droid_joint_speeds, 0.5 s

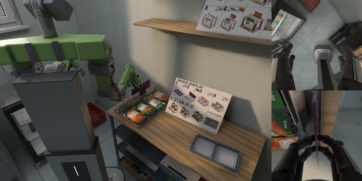R joints 16 7 28 71 137 100 87, 587 -398 101, 29 -30 -91, 71 71 -1, 0, tips 18 -7 146, 18 7 146, -18 7 146, -18 -6 146. L joints -3 21 68 19 127 139 -141, 612 172 255, 0 0 -100, 0 -100 0, 126, tips 18 74 147, 18 -74 147, -18 -74 147, -18 74 147. Torso joints 804. Base. Camera -743 -384 931, 84 1 -54, -2 -100 -5

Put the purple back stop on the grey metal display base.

[-0.03, -0.03, 0.47, 0.14, -0.49, 0.75, -0.40, 1.00, 0.000, 0.000, 0.000, 0.000, 0.000, 0.000, 0.000, 0.000, 0.000, 0.000, 0.000, 0.000, 0.00, 0.00, 0.00, 0.00, 0.00, 0.00, 0.00, 0.00, 0.000, 0.000, 0.000, 0.000, 0.000, 0.000, 0.000, 0.000, 0.000, 0.000, 0.000, 0.000, 0.000, 0.000, 0.000, 0.000]
